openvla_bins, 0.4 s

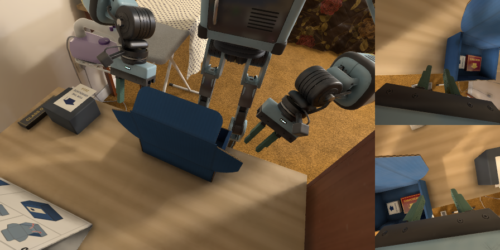R -160 -64 589, -19 83 53, -90 -36 24, 65. L 187 51 577, -50 66 55, -79 -61 2, 30. Base. Camera 565, 4 -63 -78

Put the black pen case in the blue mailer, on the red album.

58 109 136 126 130 123 151 128 128 128 128 128 128 69 128 128 128
